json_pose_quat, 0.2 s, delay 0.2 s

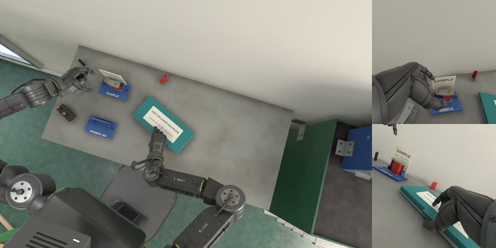R 403 68 880, 30 40 -87, 87 25 42, 25, tips 13 13 105, 13 65 105, 5 36 63, -9 34 56, -18 33 50. L 431 352 1022, 29 -51 -81, -87 -50 0, 34, tips 13 -7 104, 13 -71 105, 5 -36 62, -8 -33 56, -18 -32 51. Base. Camera 370 -91 1911, 14 7 -99, 56 -83 2
{"right": {"position": [0.403, 0.068, 0.880], "rotation": [0.006, 0.555, 0.790, 0.259], "gripper": 0.025, "thumb": [0.013, 0.013, 0.105], "index": [0.013, 0.065, 0.105], "middle": [0.005, 0.036, 0.063], "ring": [-0.009, 0.034, 0.056], "little": [-0.018, 0.033, 0.050]}, "left": {"position": [0.431, 0.352, 1.022], "rotation": [0.155, 0.823, -0.477, 0.267], "gripper": 0.034, "thumb": [0.013, -0.007, 0.104], "index": [0.013, -0.071, 0.105], "middle": [0.005, -0.036, 0.062], "ring": [-0.008, -0.033, 0.056], "little": [-0.018, -0.032, 0.051]}, "base": [0.000, 0.000, 0.000]}

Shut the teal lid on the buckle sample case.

{"right": {"position": [0.394, 0.058, 0.875], "rotation": [0.002, 0.556, 0.790, 0.260], "gripper": 0.024, "ring": [-0.008, 0.034, 0.056], "little": [-0.018, 0.033, 0.051]}, "left": {"position": [0.433, 0.352, 1.021], "middle": [0.005, -0.037, 0.061]}}
